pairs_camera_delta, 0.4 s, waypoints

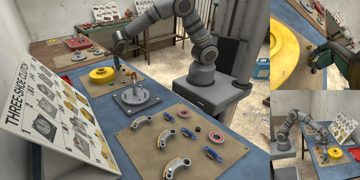R -101 -136 943, 8 84 54, -27 -50 82, 22, tips 13 22 104, 20 56 105, 6 57 105. Base. Camera 405, -8 -84 -54

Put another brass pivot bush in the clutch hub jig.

position x=+0 y=+0 z=+0 grip=-15 thumb thumb_x=+0 thumb_y=+8 thumb_z=+0 index index_x=+0 index_y=-8 index_z=+0 middle middle_x=+0 middle_y=-9 middle_z=+0
